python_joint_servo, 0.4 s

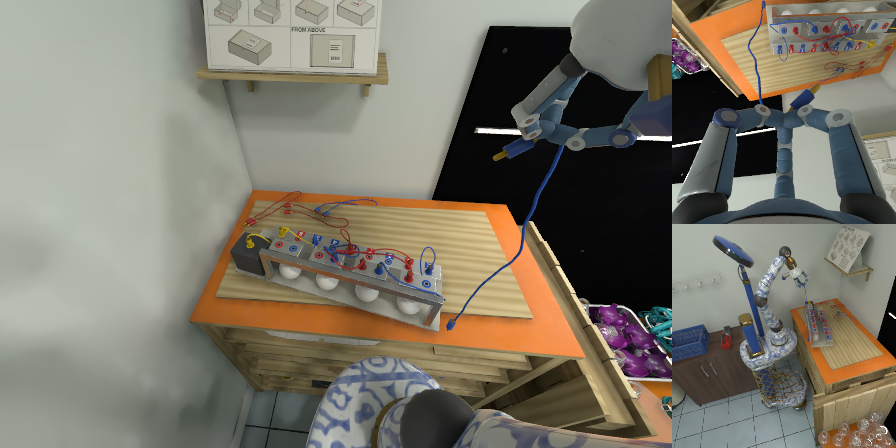R joints -37 -27 -25 72 -22 110 -36, 283 -97 1456, 38 -8 -92, 75 62 25, 0, tips 0 -6 134, 5 4 133, -7 5 135. Torso joints 571. Base. Head -3 46. Camera 21 146 1597, 70 -4 -72, -5 -100 0
arm.servo_j([-0.649, -0.470, -0.430, 1.258, -0.378, 1.920, -0.625])
arm.gripper.move(0.000)
arm.move_thumb(0.000, -0.006, 0.134)
arm.move_index(0.005, 0.004, 0.133)
arm.move_middle(-0.007, 0.005, 0.135)
torso.move(0.571)
base.move(0.000, 0.000, 0.000)
head.move(-0.052, 0.800)

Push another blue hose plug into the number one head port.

arm.servo_j([-0.650, -0.469, -0.431, 1.257, -0.378, 1.919, -0.626])
arm.move_thumb(0.000, 0.002, 0.127)
arm.move_index(-0.004, -0.002, 0.126)
arm.move_middle(0.005, -0.003, 0.125)
base.move(0.002, -0.003, -0.117)
head.move(-0.052, 0.801)
